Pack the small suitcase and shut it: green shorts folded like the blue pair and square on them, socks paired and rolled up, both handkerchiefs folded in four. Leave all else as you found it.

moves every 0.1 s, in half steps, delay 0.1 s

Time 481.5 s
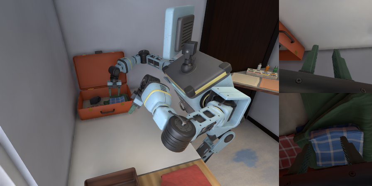C530 R442674535492600497597509522059e506606584 L482635429449585512476500403030e529600349

R500550508
R497542505
R499530502
R500516500
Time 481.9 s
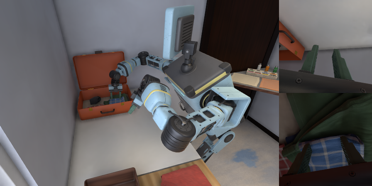C530 R442684537493600498597507522059e505609584 L482635429449585512476500403030e529600349

R500506500
hold
hold
R500482500500500500490e501486502
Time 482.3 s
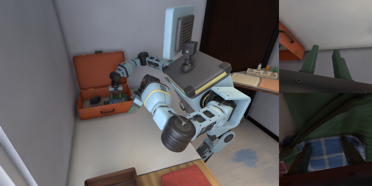C530 R442685537493600498597507522059e505609584 L482635429449585512476500403030e529600349

R500464500500500500490
R500448500
R502444499500504500500
R502458499500514500500
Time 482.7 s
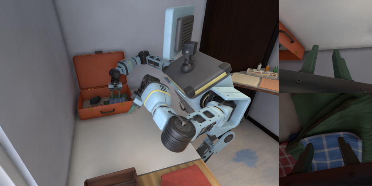C530 R442675537493600498598507521049e506606585 L482635429449585512476500403030e529600349

R504478499499528498500
R507492496497536497500
R510494493498538499503
R515494493498536499500
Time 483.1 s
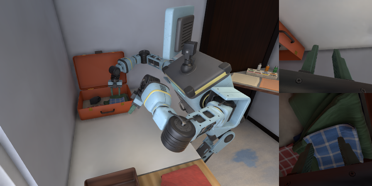C530 R444672536494600499600506497052e507605585 L482635429449585512476500403030e529600349

R519494492498536499500
R518494490498538499500e505492503
R520496490499538498500
R520496490499536498500
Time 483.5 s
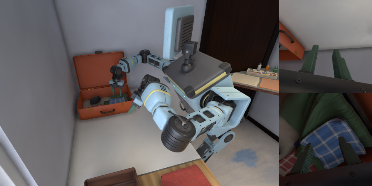C530 R448671534494600499595505470052e508604586 L482635429449585512476500403030e529600349

R520498490498536499500
R516498491498538499500
R514500492498538499500
R512500492498536499500
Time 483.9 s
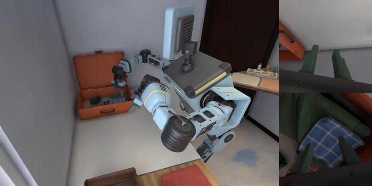C530 R452670532495600499583504444052e509605587 L482635429449585512476500403030e529600349

R512502492498536499500
R512504492499538498500
R514506492499538498500e499494498
R514506492498536499500
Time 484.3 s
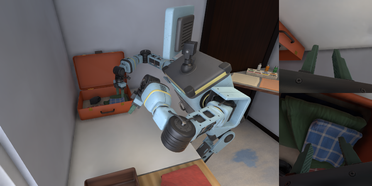C530 R454671530496600499564502423052e509605587 L482635429449585512476500403030e529600349

R512506492498536499500
R510508493498538499500
R510510493499538498500
R509510495499536498500
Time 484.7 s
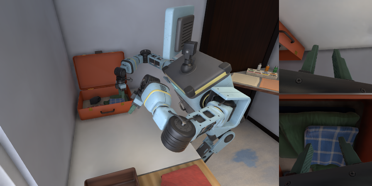C530 R457673529496600499540501409052e509605587 L482635429449585512477500403030e529600349

R507508496498536501500
R507508496498538501500
R506514498499534498500
R504532501499520498500e497502497
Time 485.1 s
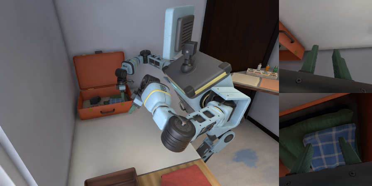C530 R458675528497600499515500401052e509606587 L482635429449585512476500403030e529600349

R507550502e498506499
R507550502
R504538501
R500520500500500500497
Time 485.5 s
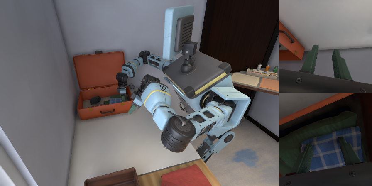C530 R460684528497600499512500401052e508608587 L482635429449585512476500403030e529600349

hold
hold
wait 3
R500484500500500500503
R500464500
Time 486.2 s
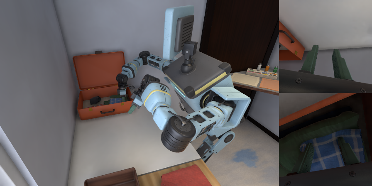C530 R460685528497600499511500401049e508608587 L482635429449585512476500403030e529600349

R502446499
R500438500499500502497
R498438499497500509500
R493442498495500518500
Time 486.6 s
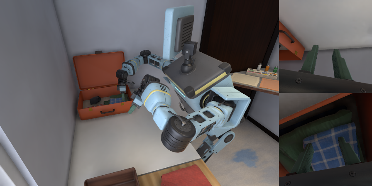C530 R459673528495600498511499401049e511606589 L482635429449585512476500403030e529600349

R490442495495500525500
R486438490494500527500e523488514
R483436486492500530500
R481434485492500530503
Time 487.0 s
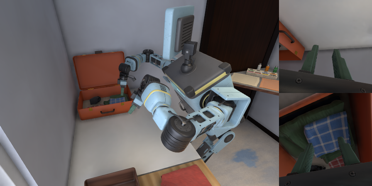C530 R457660527477597494512497401049e516604592 L482635429449585512476500403030e529600349

R481434485494500527500
R481436485492500523500
R486448488495500518500
R489462491496500514500
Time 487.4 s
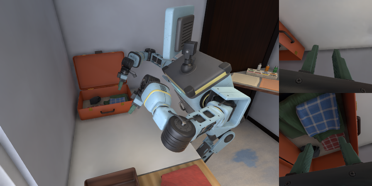C530 R453646523459590489513494401052e518603593 L482635429449585512476500403030e529600349

R494480494
hold
R500500500
hold
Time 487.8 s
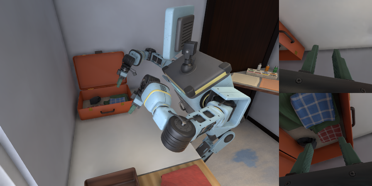C530 R452642522455588488513493401052e518603593 L482635429449585512476500403030e529600349

B499500499
B492503494
B479507484
R506496500501500502500 B464513472
B453517463
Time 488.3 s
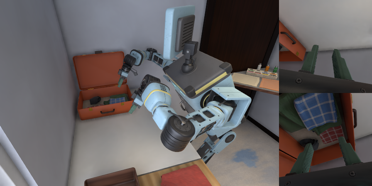C530 R459643526455589490510493401052e533603596 L486636432449585514473500404030e532600351

B447519459
B447520459
R498502499 B452518462
B461514469
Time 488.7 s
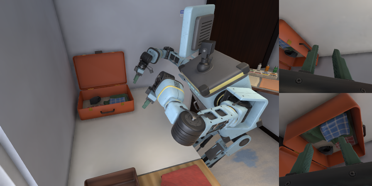C530 R492642539453588495498493400052e573603599 L508635443451585520462499408030e542600356

B474509479
B488504491
hold
hold
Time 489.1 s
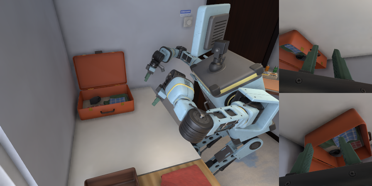C530 R507642543453588498493493400052e586603600 L517635446452585522457499410030e546600358

hold
hold
hold
hold
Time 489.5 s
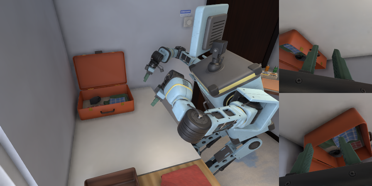C530 R505642543453588498493494400052e585603600 L516635446452585522457500410030e545600358

hold
R492498509499502509489
R484494517497506518500
R479492527496510526500
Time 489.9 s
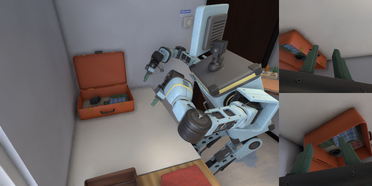C530 R504642545449586498492493401041e587604600 L516635446452585522457500410030e546600358

R474490533495512531500
R471490536493512533500
R470488538493512533500
R470488540493512533500
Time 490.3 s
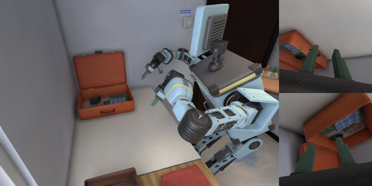C530 R499640552431572499486486402041e595609603 L516635446452585522457500410030e546600358

R470488540493512533500
R470486540494512535500
R471486542496512535500
R469484549504510532500
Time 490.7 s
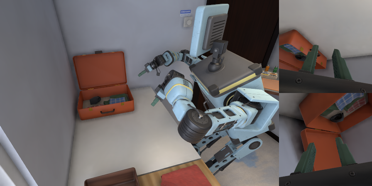C530 R492637560415553503482477404041e602613604 L516635446452585522457500410030e546600358

R465482557512508532500
R462482562516508533500
R460480562516510533500
R459478565514510533500
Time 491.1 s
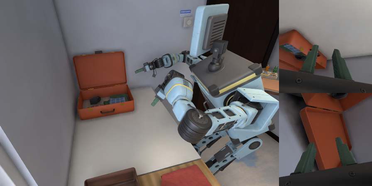C530 R485634572406531512481480404041e603615604 L516635446452585522457500410030e546600358

R462478562514508531500
R470482553514506525500
R478486538510504518500
R487490519505502511500
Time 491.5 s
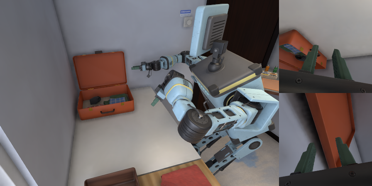C530 R477630584402510519480486403041e601615604 L516635446452585522457500410030e546600358

hold
R500500500
hold
hold
R490502501500502500500
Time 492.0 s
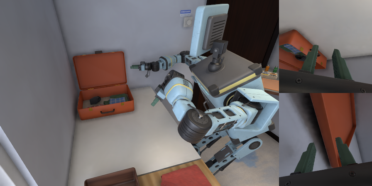C530 R476629586402507520480487403041e601615604 L516635446452585522457500410030e546600358

R479506500
R468510499500504500500
R463512501
R459512502499504498500e453486489
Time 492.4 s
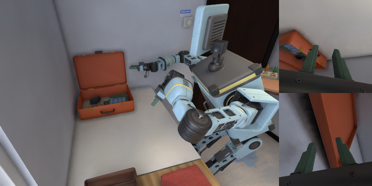C530 R471631586403507522478486403041e594613603 L516635446452585522457500410030e546600358

R461512502499504498500e455484489
R468510499500504500500e461490489
R477510501e475494493
R490502501500502500500
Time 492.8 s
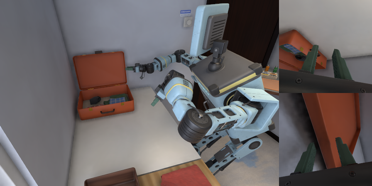C530 R463634586403507524475487404041e586611601 L516636446452585522457500410030e546600358

hold
hold
R500502500
R498502501
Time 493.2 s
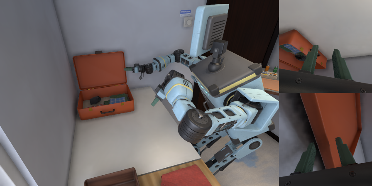C530 R463633586403507525475487404041e585611600 L516635446452585522457500410030e546600358

R492500502
R486500502
R478502505
R475502506
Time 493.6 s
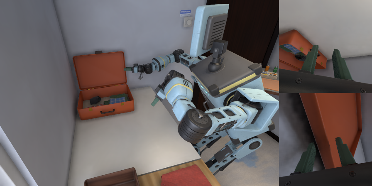C530 R460634587403507525474487404041e583610600 L516635446452585522457500410030e546600358

R476500505
R478502503
R485502500
R491504499
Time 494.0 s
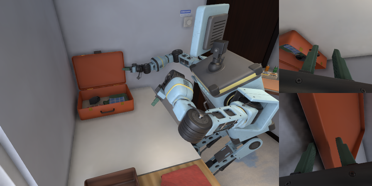C530 R457634588404507526474487404042e581610599 L516635446452585522457500410030e546600358

hold
hold
R493502492504494501500
R494500487509490501500
R497494478514486504500
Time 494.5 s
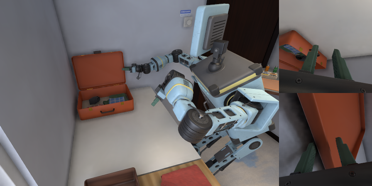C530 R457634588403506525475489404042e581610599 L516635446452585522457500410030e546600358

R499490469516484505500
R500486465516482505500
R500484466516480505500
R501482470516480505500
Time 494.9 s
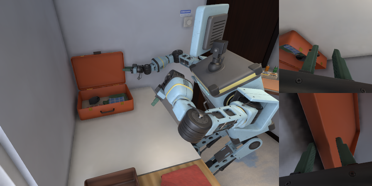C530 R458632583401501515485499401042e583611600 L516635446452585522457500410030e546600358

R504480472518482505500
R505478469518482503500
R505478469518482503500
R505476469518482505500
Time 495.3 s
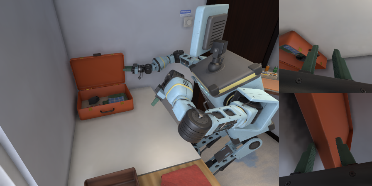C530 R460629577400498502497511401042e586612601 L516635446452585522457500410030e546600358

R507476467518484503500
R507472462520486502500
R509468460520486502500
R509468455521486502500
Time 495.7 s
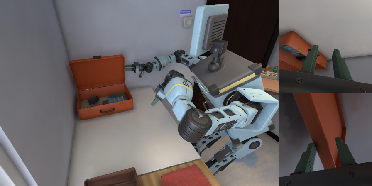C530 R462625571400497492507524403041e588611601 L516635446452585522457500410030e546600358

R509468453521486502500
R508474451520486502500e499486498 Le498500501
R510478449522488504500
R509484447522490504500
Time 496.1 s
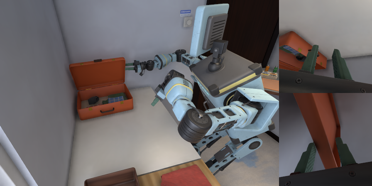C530 R464620562402498482516538409041e589609602 L516635446452585522457500410030e546600358

R508492445522492504500
R510492445524494503500
R511498448522496504500
R513498452520498504500
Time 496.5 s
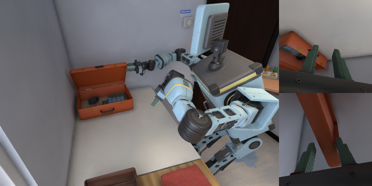C530 R467618551403499477519553417041e587608601 L516635446452585522457500410030e546600358

R513500454518498503500
R512500463515498502500
R506500473511498501500
R504498486e495504497
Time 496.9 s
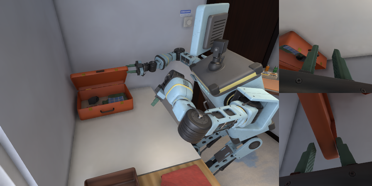C530 R469618542403500476519563425041e585606600 L516635446452585522457500410030e546600358

R501500496
hold
hold
R501504496505498503500
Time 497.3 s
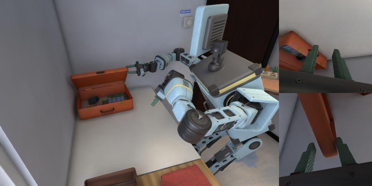C530 R469618541403500475519564426041e584607600 L516635446452585522457500410030e545601358

R501508489511496503500
R502516485516496504500
R502524480520496504500
R503530476521496506500
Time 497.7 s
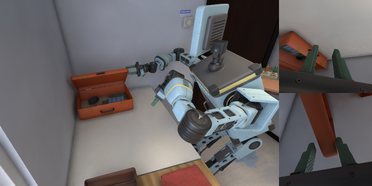C530 R470621539404500473519571432041e583607599 L516635446452585522457500410030e545601358

R505532475521496506500
R508534477521498506500
R506534477519500507500
R506536477518500505500
